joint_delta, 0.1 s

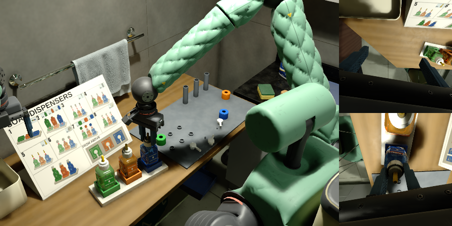R joints 150 3 -129 116 -32 51 138, 535 134 963, -1 0 -100, 94 34 -1, 33. L joints 137 76 -106 105 -71 115 -148, 598 557 1137, 0 0 -100, 0 -100 0, 110. Torso joints 461. Camera -268 643 1776, 64 -48 -59, -60 -80 -1

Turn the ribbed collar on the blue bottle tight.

R501499499500501499504524
